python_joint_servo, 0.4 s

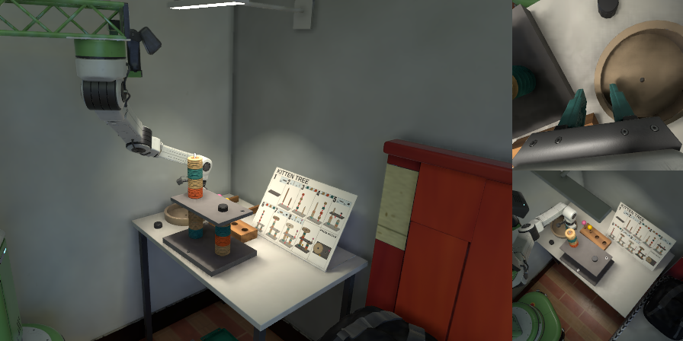R joints -73 53 88 44 -58 -77 15, 684 354 797, -21 -3 -98, -12 99 0, 42. Torso joints 593. Base. Camera 299 -1257 1541, 38 87 -31, 92 -39 4
arm.servo_j([-1.281, 0.927, 1.543, 0.773, -1.014, -1.350, 0.270])
arm.gripper.move(0.042)
torso.move(0.593)
base.move(0.000, 0.000, 0.000)

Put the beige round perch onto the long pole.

arm.servo_j([-1.243, 0.910, 1.522, 0.697, -1.013, -1.310, 0.303])
